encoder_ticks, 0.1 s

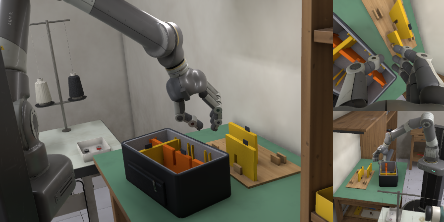R joints -16 30 -80 125 52 43 -26, 390 -410 189, 29 -32 -90, -5 -95 32, 21, tips 0 -24 175, 30 21 178, 0 21 178, -30 21 178. Torso joints 722. Base. Camera -679 -479 559, 94 16 -30, 14 -99 -10
1869,2394,1139,3475,2638,2541,1756,21,0,-24,175,30,21,178,0,21,178,-30,21,178,722,0,0,2048

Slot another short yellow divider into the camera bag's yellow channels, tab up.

1997,2471,1188,3370,2585,2687,1617,21,0,-24,175,30,21,178,0,21,178,-30,21,178,721,0,0,2048
